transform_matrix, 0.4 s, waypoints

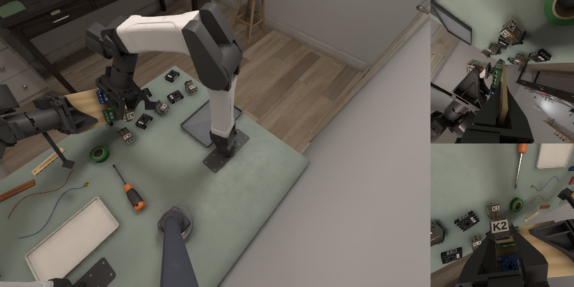R 342 -117 141, 16 51 -84, -17 86 49, 34. L 387 -30 149, 18 -85 -49, 89 35 -29, 6. Camera -116 -47 626, 32 -34 -88, -73 -68 0
right matrix: -0.972 -0.171 0.160 0.342 -0.066 0.856 0.513 -0.117 -0.225 0.489 -0.843 0.141; gripper: 0.034
left matrix: -0.417 0.892 0.177 0.387 0.385 0.350 -0.854 -0.030 -0.824 -0.288 -0.489 0.149; gripper: 0.006

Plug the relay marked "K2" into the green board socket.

right matrix: -0.973 -0.167 0.159 0.343 -0.064 0.857 0.511 -0.116 -0.221 0.488 -0.845 0.140; gripper: 0.024
left matrix: -0.414 0.893 0.177 0.387 0.386 0.348 -0.854 -0.030 -0.825 -0.285 -0.489 0.149; gripper: 0.000
